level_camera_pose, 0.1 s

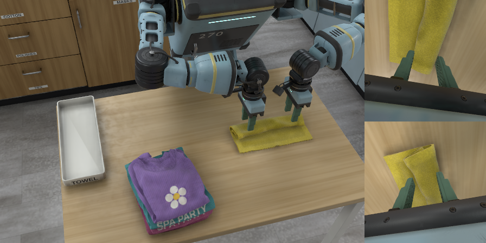R 229 991 878, 2 100 -6, -24 6 97, 42. L 382 991 918, 1 100 -6, -23 6 97, 42. Base. Camera 1828, 1 75 66, 100 -1 0
R557748469502600494476506597042 L596748480501600494477506597042 B500500500

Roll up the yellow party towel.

R556748473504599486476515596042 L595748484503599486477514596042
